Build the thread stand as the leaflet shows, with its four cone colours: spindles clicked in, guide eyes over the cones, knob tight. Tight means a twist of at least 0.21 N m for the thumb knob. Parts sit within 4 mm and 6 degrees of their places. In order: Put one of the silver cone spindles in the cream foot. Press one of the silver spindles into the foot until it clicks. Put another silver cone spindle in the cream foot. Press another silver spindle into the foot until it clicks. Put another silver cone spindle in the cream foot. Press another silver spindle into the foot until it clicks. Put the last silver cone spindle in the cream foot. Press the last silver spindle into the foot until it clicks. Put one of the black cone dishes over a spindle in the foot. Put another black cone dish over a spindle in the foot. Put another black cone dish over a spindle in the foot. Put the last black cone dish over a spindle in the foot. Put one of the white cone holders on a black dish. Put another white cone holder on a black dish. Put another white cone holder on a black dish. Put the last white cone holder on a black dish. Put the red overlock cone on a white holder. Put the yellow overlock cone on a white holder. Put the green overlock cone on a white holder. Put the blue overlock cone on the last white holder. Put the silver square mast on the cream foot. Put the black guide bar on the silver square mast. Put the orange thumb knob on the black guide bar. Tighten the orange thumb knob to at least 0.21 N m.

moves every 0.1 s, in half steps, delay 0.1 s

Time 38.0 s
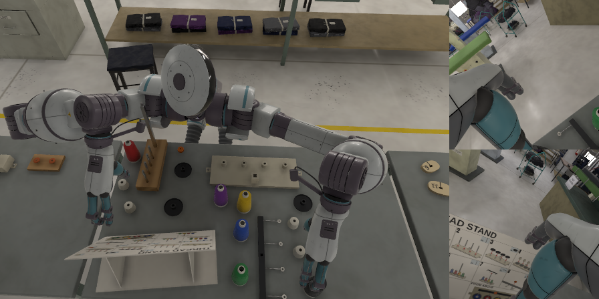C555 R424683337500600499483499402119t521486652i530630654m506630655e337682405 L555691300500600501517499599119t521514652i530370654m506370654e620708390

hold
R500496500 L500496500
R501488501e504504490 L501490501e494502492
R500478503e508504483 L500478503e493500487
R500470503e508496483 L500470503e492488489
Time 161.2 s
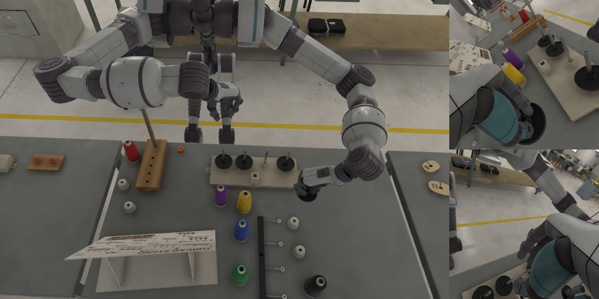C555 R499685418500600500579500561033t521531653i534585655m509584655e374650420 L578735372500600500600500491011t521459653i533429654m509427654e633697469

L453400469500536500500
L446404465502538501500
L437412460502538499500
L428420463501536498500e441460407
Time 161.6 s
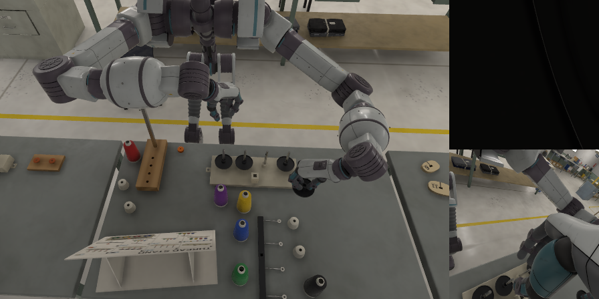C555 R499685418500600500579500561033t521531653i534585655m509584655e374650420 L568715365500600500594500466011t521459653i533429654m509427654e621695450

L422430489501536498500e464438433
L427444521501538498500e490428464
L447478563500538500500e522438505
L471512596499536502500e543462538
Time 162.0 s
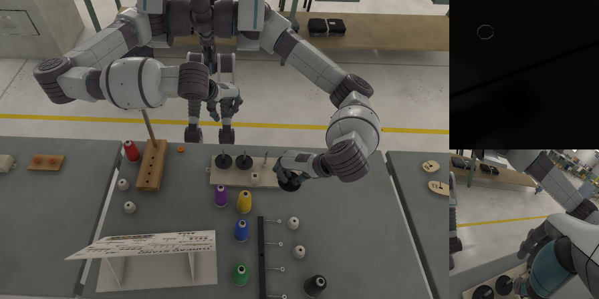C555 R499685417500600500579500561033t521531653i534585655m509584655e374650420 L553704368501600500581499442011t521459653i533429654m509427654e618682442

L491534610501536502500e548492554
L502544609501536502500e542508555
L505550606502536501500e539512556
L503550606502536501500
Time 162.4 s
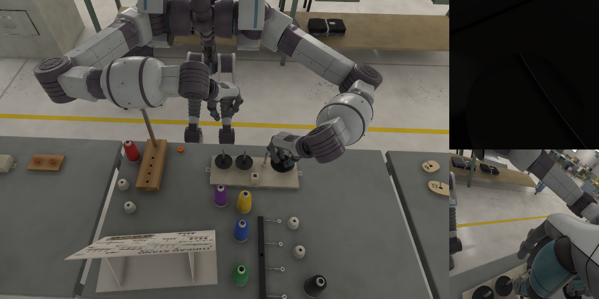C555 R499685418500600500579500561033t521531653i534585655m509584655e374650420 L553712390501600498564498423011t521459653i533429654m509427654e628681454

L501550607504534501500
L495552605504530501500
L480556592502518501500
L467558574502508501500
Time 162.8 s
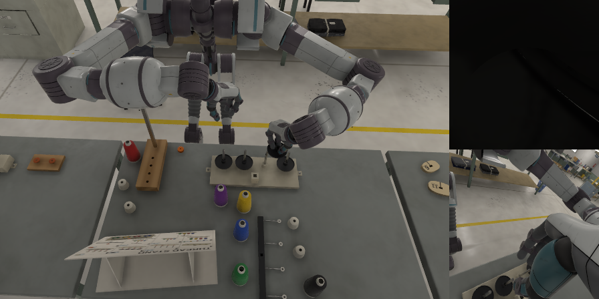C555 R499685418500600500579500561033t521531653i534585655m509584655e374650420 L551723411501600499547498412011t521459653i533429654m509427654e634684464

L464558543e503516511
L470554516
L483534501
hold
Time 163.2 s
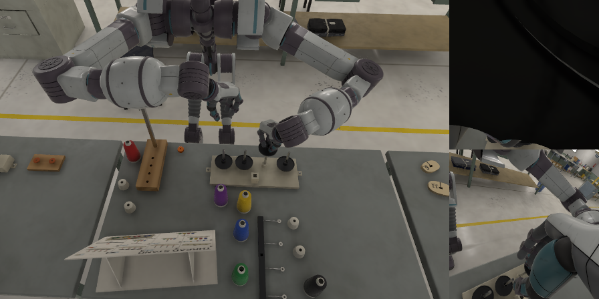C555 R499685417500600500579500561033t521531653i534585655m509584655e374650420 L545733417501600499546499411011t521459653i533429654m509427654e633687464

hold
hold
hold
L502504501
